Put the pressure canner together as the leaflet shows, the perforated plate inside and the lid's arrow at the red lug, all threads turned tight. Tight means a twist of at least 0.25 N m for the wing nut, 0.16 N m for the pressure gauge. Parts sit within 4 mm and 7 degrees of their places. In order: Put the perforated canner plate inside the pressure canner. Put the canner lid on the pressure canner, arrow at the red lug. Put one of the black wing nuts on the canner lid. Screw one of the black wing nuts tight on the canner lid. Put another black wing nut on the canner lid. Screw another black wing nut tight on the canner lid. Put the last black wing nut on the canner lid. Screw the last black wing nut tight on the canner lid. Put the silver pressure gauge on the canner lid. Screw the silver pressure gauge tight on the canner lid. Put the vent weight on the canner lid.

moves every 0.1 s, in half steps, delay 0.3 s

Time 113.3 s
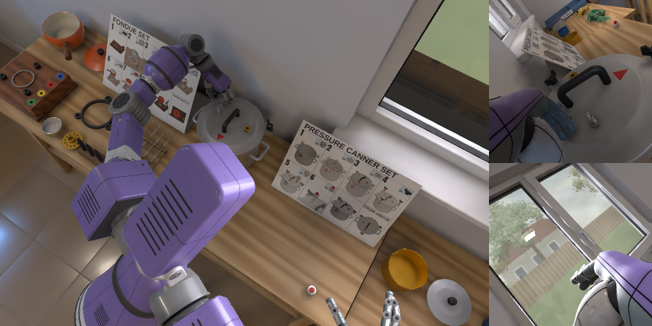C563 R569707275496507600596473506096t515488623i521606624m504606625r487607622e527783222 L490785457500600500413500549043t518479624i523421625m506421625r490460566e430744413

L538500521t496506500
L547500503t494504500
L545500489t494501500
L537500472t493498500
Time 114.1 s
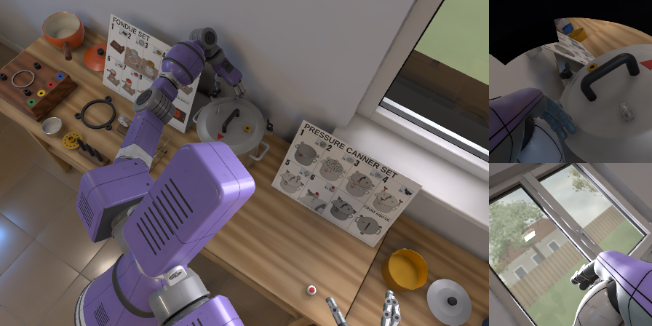C563 R569707276496507600596473506096t515488623i521606624m504606625r487607622e527783222 L501786458499600500413499549056t511492624i523421625m507421625r490460566e443743413

L459500482t507493500
L457502505t508497500
L465502521500492500500t506501501
L482502523500472500500t505504501
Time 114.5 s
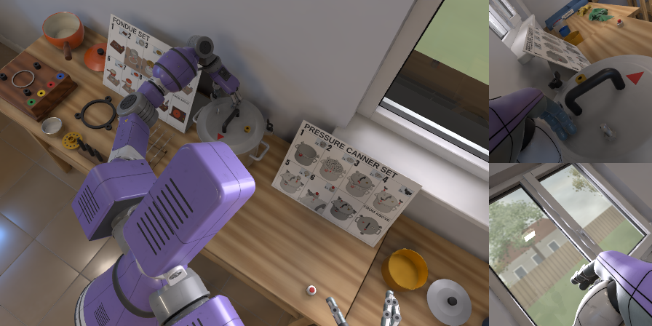C563 R569707275496507600596473506096t515488623i521606624m504606625r487607622e527783222 L496786453500600501413500549045t511481623i523421625m507421625r490460566e431746412

L498502520498448501500t503506501e454492494
L508502519500424500500t501508501
L511502522500408500500t499507501
L509500524500400497500t498506500
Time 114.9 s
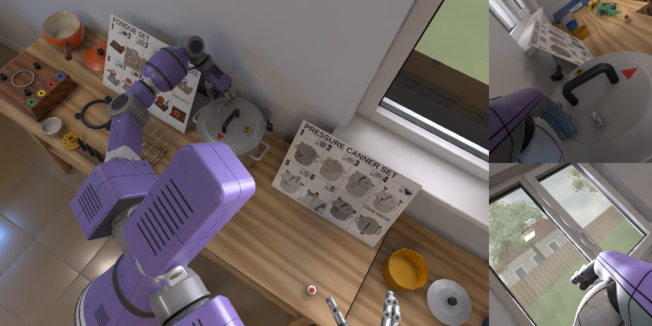C563 R569707275496507600596473506096t515488623i521606624m504606625r487607622e527784222 L492786456499600500405499532044t518480624i523421625m507421625r490460566e424745412

L507500520500398497500t498503500
L503500519502402499500t498500499
L498502517502400499500t498498500
L494500515502402499500
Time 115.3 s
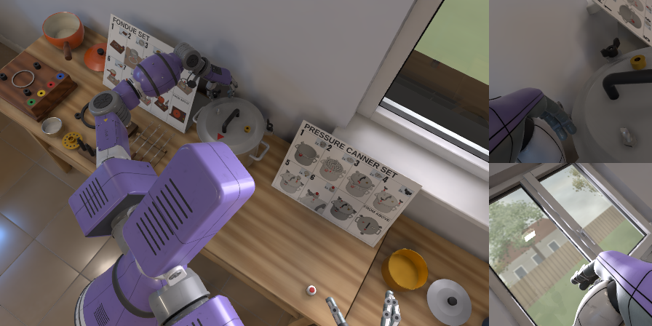C563 R569707276496507600596473506096t515488623i521606624m504606625r487607622e527783222 L494786461499600499406499466052t517487625i523421625m506421625r490460566e413741410

L491502510502402499500
L488502507502400499500
L485502504503400500500
L484504500501400502500
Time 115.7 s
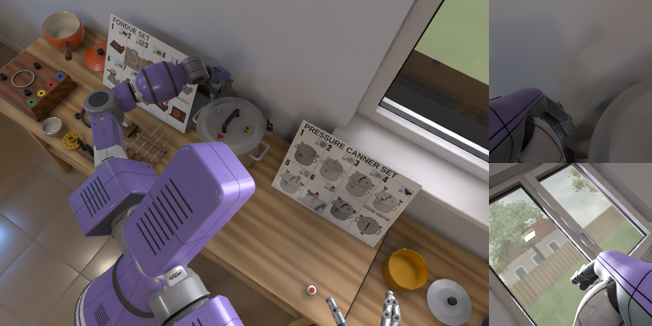C563 R569707275496507600596473506096t515488623i521606624m504606625r487607622e527783222 L492786463500600499450499413050t515486625i523421625m506421625r490460566e412741410

L485504494501406502500
L488504492500422503500e562524503
L491502492500442503500
L496502495500470503500
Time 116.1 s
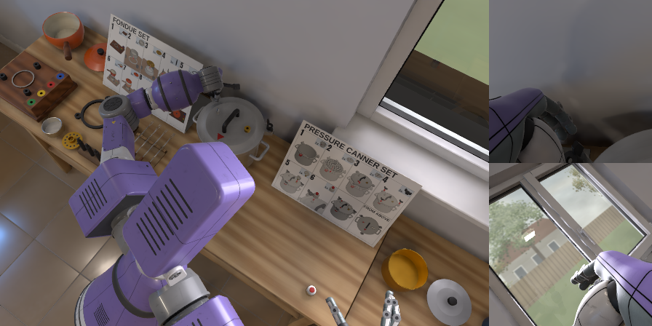C563 R569707275496507600596473506096t515488623i521606624m504606625r487607622e527783222 L489787464501600500517499401050t515486625i523421625m507421625r490460566e423749410

L499502498
hold
L500500500500500500500
hold
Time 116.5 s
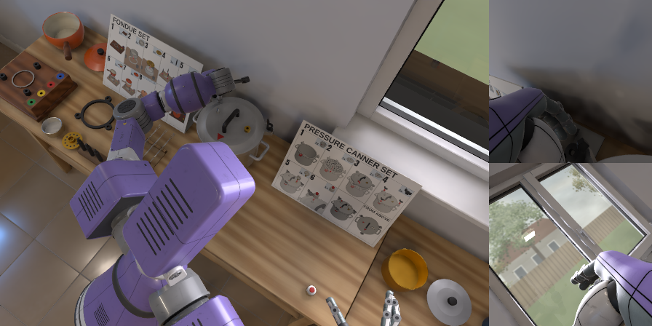C563 R569707275496507600596473506096t515488623i521606624m504606625r487607622e527783222 L488788463500600500542500409050t515485625i523421625m507421625r490460566e430751411

hold
L500500500500514500500t500496500i500503500m500503500
L500500500500528500500t500491500i500509500m500509500
L498500501500534500500t500488500i500512501m500511501
L500498500500530500500t500489500i500511500m500511500
L500500500500520500500t500489500i500512500m500512500
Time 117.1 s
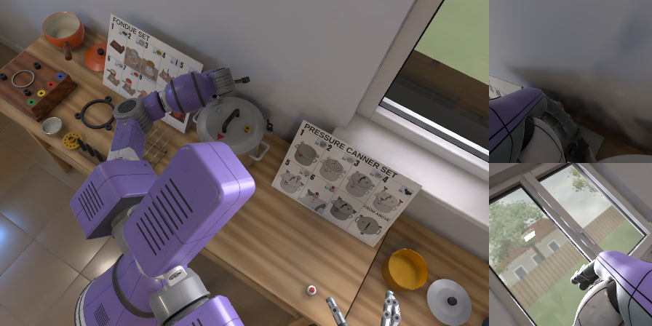C563 R569707275496507600596473506096t515488623i521606624m504606625r487607622e527783222 L488788463500600500537500407046t515483625i523423625m506422625r490460566e427750411

L500500500t500491500i500506500m500506500
Lt500499500i500506500m500505500
L500500500t501494498i500503499m500503499
Lt502482493i499509496m499509495r500499498
